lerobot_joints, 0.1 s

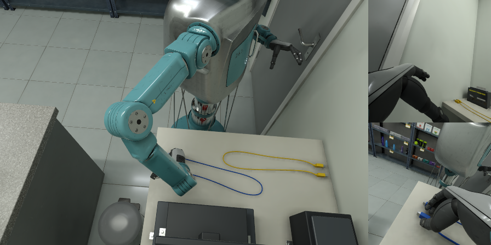R joints 17 97 -68 103 122 -67 -115, 97 -462 24, -34 -10 -94, -32 95 2, 23, tips 15 28 124, 21 66 125, 5 65 124. L joints -46 6 15 128 123 -37 -56, 279 193 132, 51 -80 -30, -80 -32 -51, 96, tips 15 12 123, 21 -106 124, 4 -106 125. Torso joints 434. Base. Camera 312 -715 936, -26 42 -87, 83 56 3
{"right_j1.pos": 16.9, "right_j2.pos": 96.8, "right_j3.pos": -68.0, "right_j4.pos": 103.4, "right_j5.pos": 121.7, "right_j6.pos": -67.3, "right_j7.pos": -115.3, "right_grip.pos": 24, "right_thumb_x.pos": 15.2, "right_thumb_y.pos": 27.8, "right_thumb_z.pos": 124.4, "right_index_x.pos": 21.0, "right_index_y.pos": 66.2, "right_index_z.pos": 125.4, "right_middle_x.pos": 4.7, "right_middle_y.pos": 65.1, "right_middle_z.pos": 124.4, "left_j1.pos": -45.5, "left_j2.pos": 5.7, "left_j3.pos": 14.7, "left_j4.pos": 128.1, "left_j5.pos": 123.0, "left_j6.pos": -36.7, "left_j7.pos": -55.9, "left_grip.pos": 100, "left_thumb_x.pos": 15.1, "left_thumb_y.pos": 11.9, "left_thumb_z.pos": 123.1, "left_index_x.pos": 21.2, "left_index_y.pos": -105.6, "left_index_z.pos": 124.2, "left_middle_x.pos": 4.1, "left_middle_y.pos": -106.2, "left_middle_z.pos": 125.3, "t1.pos": 433.6, "forward.pos": 0.0, "left.pos": 0.0, "turn_left.pos": 0.0}

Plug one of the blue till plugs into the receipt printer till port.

{"right_j1.pos": 16.7, "right_j2.pos": 96.5, "right_j3.pos": -68.1, "right_j4.pos": 103.3, "right_j5.pos": 120.8, "right_j6.pos": -66.6, "right_j7.pos": -114.6, "right_grip.pos": 25, "right_thumb_x.pos": 15.2, "right_thumb_y.pos": 27.6, "right_thumb_z.pos": 124.4, "right_index_x.pos": 21.0, "right_index_y.pos": 65.4, "right_index_z.pos": 125.6, "right_middle_x.pos": 3.7, "right_middle_y.pos": 67.1, "right_middle_z.pos": 126.4, "left_j1.pos": -45.6, "left_j2.pos": 5.7, "left_j3.pos": 14.6, "left_j4.pos": 128.3, "left_j5.pos": 122.9, "left_j6.pos": -36.6, "left_j7.pos": -55.9, "left_grip.pos": 100, "left_thumb_x.pos": 15.1, "left_thumb_y.pos": 11.9, "left_thumb_z.pos": 123.1, "left_index_x.pos": 21.2, "left_index_y.pos": -105.6, "left_index_z.pos": 124.3, "left_middle_x.pos": 4.1, "left_middle_y.pos": -106.1, "left_middle_z.pos": 125.3, "t1.pos": 433.3, "forward.pos": -0.1, "left.pos": 0.2, "turn_left.pos": 0.0}
